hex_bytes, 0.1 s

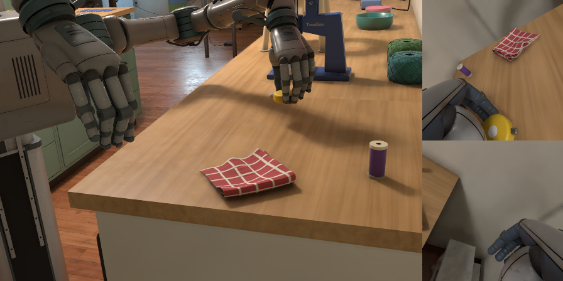R -141 201 557, 0 100 0, 76 0 -65, 46, tips 15 17 122, 21 78 123, 4 78 123, -13 78 120, -27 80 107. L 133 291 957, 0 100 0, -18 0 98, 45, tips 15 -15 122, 21 -74 123, 4 -75 123, -12 -67 119, -28 -68 108. Camera 354, -2 37 93, 100 6 0

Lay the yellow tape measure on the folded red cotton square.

80080080080080080081A800800800800800800800800800800800800800800800800800800800800800ADC8008128018037F4805800800800800800800800800800
